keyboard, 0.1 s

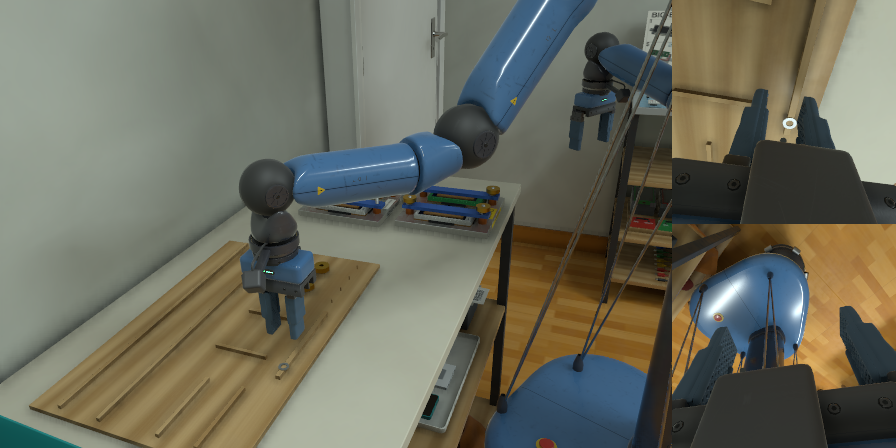R 607 486 1397, 0 100 0, 87 0 50, 94. L -107 509 711, 0 100 1, 92 0 -40, 29. Base. Camera 567, -3 44 90, 100 6 0

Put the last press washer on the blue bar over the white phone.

L> a1 f2 s12
